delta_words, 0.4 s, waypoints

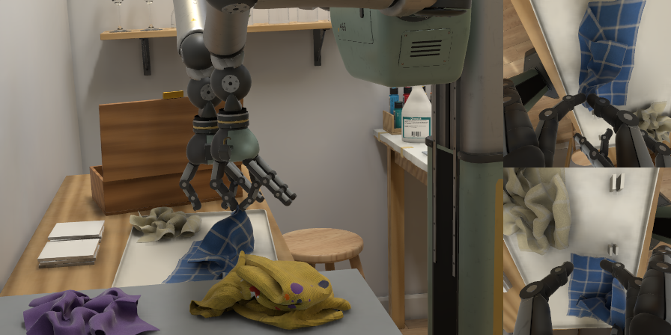R -104 426 1610, -1 100 0, 100 1 5, 40, tips 0 -30 145, 23 98 133, 0 28 147, -23 101 131. L -45 397 1486, 1 100 -1, -96 1 26, 0, tips 0 9 144, 23 -103 129, 0 -9 146, -23 -101 131. Base. Camera 511, -1 22 98, 100 5 0

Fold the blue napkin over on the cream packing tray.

R left 2 down 4 near 4 tipaway 0 open 1t500500500i500504496m500500500r500503497 L right 13 down 3 near 5 ccw 10 close 1t500498499i500500500m500504498r500498498 B500500500
